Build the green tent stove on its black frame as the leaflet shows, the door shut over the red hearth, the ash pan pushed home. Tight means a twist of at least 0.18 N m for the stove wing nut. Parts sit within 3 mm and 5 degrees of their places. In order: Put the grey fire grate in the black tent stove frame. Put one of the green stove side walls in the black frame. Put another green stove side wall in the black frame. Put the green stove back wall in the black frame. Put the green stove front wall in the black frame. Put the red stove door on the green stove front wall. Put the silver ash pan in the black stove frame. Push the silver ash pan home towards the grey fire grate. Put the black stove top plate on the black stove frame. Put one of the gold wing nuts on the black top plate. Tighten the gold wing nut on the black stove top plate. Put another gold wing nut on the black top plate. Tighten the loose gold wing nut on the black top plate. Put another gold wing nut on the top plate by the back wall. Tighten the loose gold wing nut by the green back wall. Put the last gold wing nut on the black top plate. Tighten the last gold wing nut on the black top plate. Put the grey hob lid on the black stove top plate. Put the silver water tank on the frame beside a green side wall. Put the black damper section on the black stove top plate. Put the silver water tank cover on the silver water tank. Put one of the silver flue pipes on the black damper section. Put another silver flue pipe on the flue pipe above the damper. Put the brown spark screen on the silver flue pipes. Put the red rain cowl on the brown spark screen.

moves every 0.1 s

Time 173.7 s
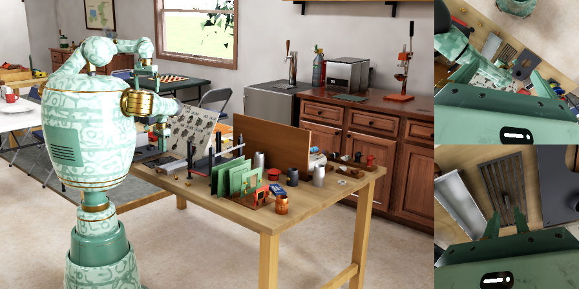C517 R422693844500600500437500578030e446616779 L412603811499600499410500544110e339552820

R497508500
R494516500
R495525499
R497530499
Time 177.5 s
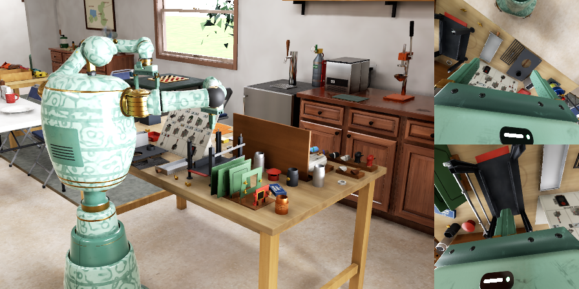C517 R494651798500600500424500566000e495592726 L412603811499600499410500544110e339551820

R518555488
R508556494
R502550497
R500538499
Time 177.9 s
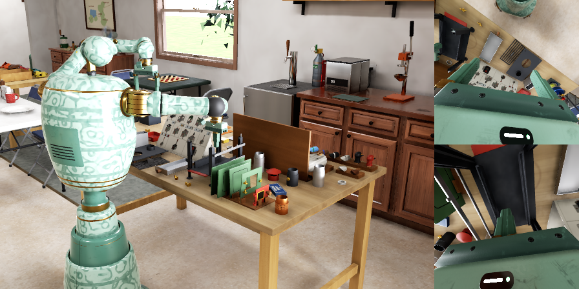C517 R497674795500600499424500565000e496602724 L412603811499600499410500544110e339551820

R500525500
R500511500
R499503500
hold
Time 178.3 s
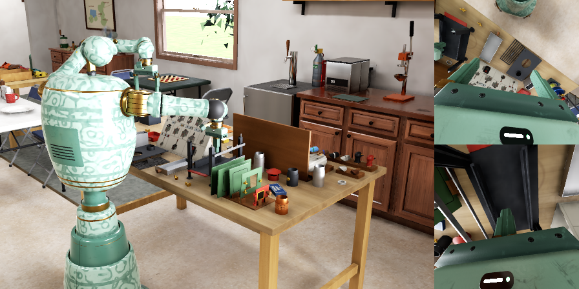C517 R497678795500600500424500565000e495606724 L412603811499600499410500544110e339551820

hold
hold
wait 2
R492500503500500500530
R482502508500501500500
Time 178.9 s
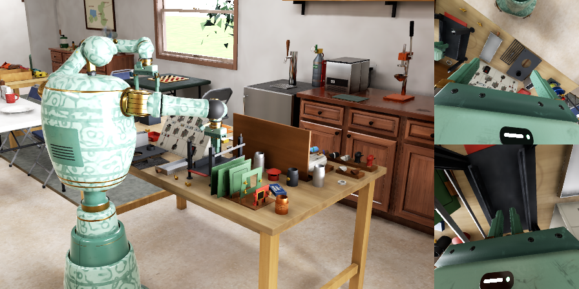C517 R495678796500600500424500565029e495606725 L412603811499600499410500544110e339551820

R469505515500502500500
R458507520500503500500e493501524
R448508525500503499500
R444508527501503499500
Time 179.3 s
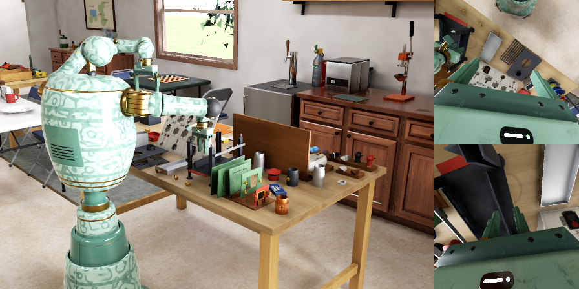C517 R476682805500600500427501568030e492606735 L412603811499600499410500544110e339552820

R440509528501503500500
R441509528500504500500
R442508528500504500500
R441509529501504500500
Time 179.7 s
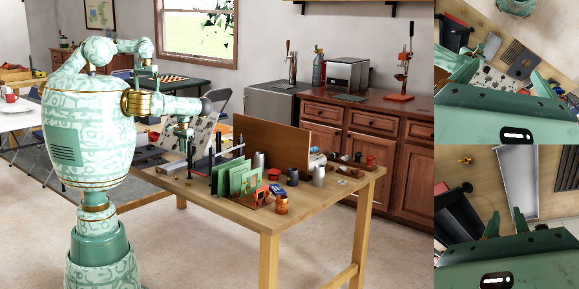C517 R451686817501600500431501572030e483610752 L412603811499600499410500544110e340551820

R442509528501503500500
R441509528501503501500
R442509527500504501500
R442509527500504500500
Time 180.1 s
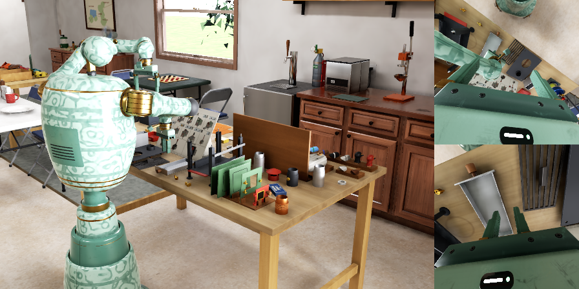C517 R426690829500600499435500576030e466614768 L412603811499600499410500544110e340551820

R446508526501503500500
R451507523501502500500
R465505517501502500500
R477503512
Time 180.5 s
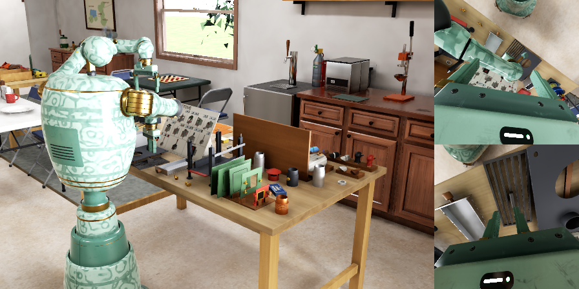C517 R408692838500600500438500578030e447617778 L411603811499600499410500544110e340551820

R489501506
hold
hold
hold
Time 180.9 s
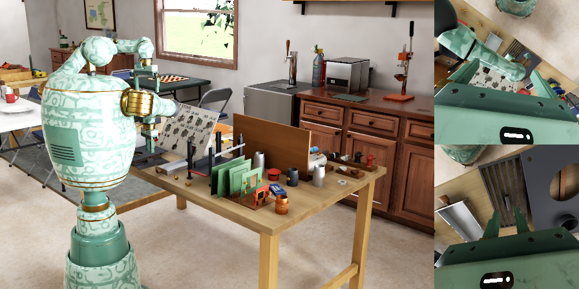C517 R406693839500600500438500578030e444618779 L412603811499600499410500544110e339551820

hold
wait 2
R498508501
R497518502
R496527501
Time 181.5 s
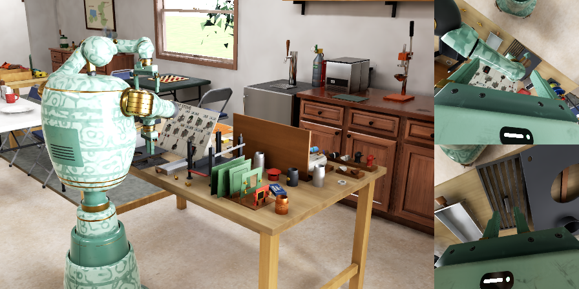C517 R406696839500600500438500578030e441620779 L412603811499600499410500544110e339552820

R498530500
R499527500
R500518500
R500509500
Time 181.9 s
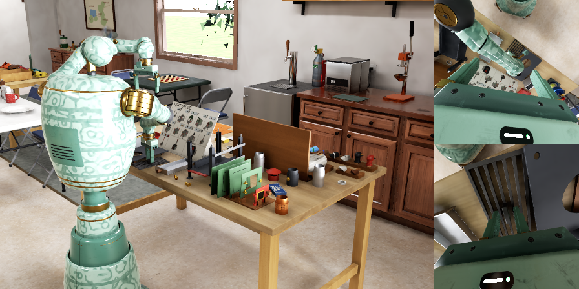C517 R405707840500600500438500578030e435626778 L412603811499600499410500544110e339551820

R500503500
hold
hold
R500499499500500500470
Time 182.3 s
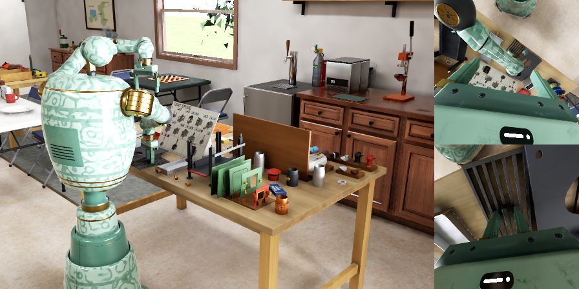C517 R405708840500600500438500578030e435627778 L412603811499600499410500544110e339551820

hold
hold
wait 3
R500499499
R505495495
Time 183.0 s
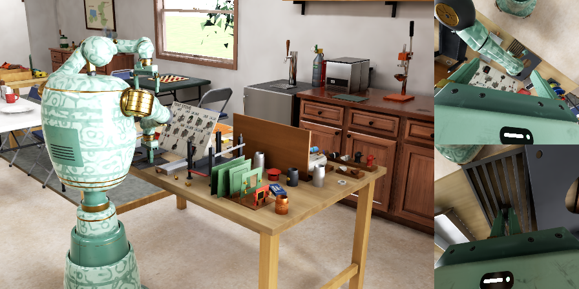C517 R405708840500600500438500578010e435627778 L412603811499600499410500544110e339552820

R511489490e526490498
R518476486e538481496
R524463484
R531453482500499500500
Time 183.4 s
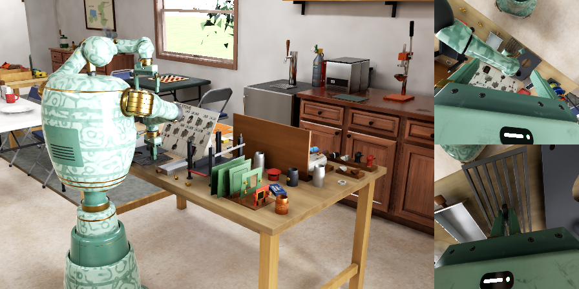C517 R412700834500600501438499578010e450620776 L412603811499600499410500544110e339552820

R536449481500497500500
R539447481499497500500
R540448482499497500500
R539449482500497500500
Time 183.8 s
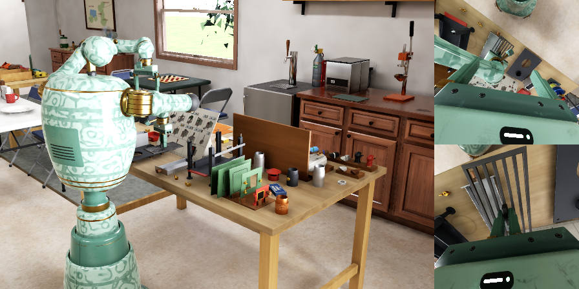C517 R428679826500600500435500576010e469607768 L412603811499600499410500544110e339552820

R539449482500497500500
R540450481500497500500
R542451480500497500500
R545454479500497500500
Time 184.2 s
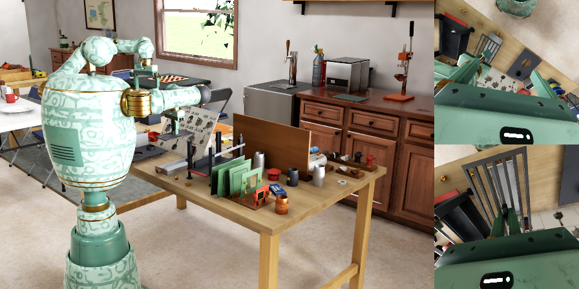C517 R445659818500600501431499572010e482595755 L412603811499600499410500544110e339552820

R548458478499497500500
R552464476499497500500
R554471474500497500500
R556480473500497500500
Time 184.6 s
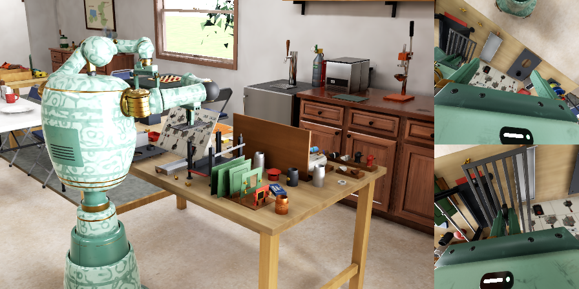C517 R467645808500600500428500569010e491588739 L412603811499600499410500544110e339552820

R558488473500497499500
R557496474500497499500
R552502476500497500500
R538513482500498500500
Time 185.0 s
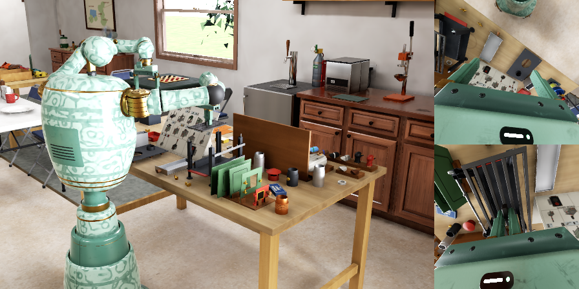C517 R490643798500600500425499566010e496590725 L412603811499600499410500544110e339552820

R524525489500499499500
R511541495
R503551498
R499556499
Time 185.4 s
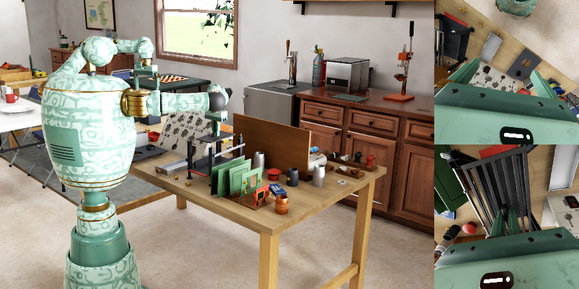C517 R497660795500600500424500565010e496598722 L412603811499600499410500544110e339552820

R499551500
R500538500
R499524500
R498511500
